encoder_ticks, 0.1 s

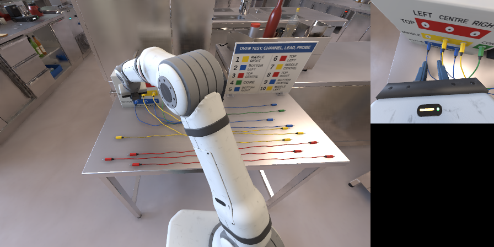R joints -41 32 83 -15 36 28, 616 435 133, 47 20 -86, 39 -92 0, 24. Torso joints 438. Base. Head 3 46. Camera 4 154 591, 70 4 -72, 5 -100 0
1583,2414,2989,1872,2462,2370,24,438,0,0,2048,2083,2568

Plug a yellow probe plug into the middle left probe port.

1576,2384,3034,1961,2433,2210,24,438,0,0,2048,2083,2568
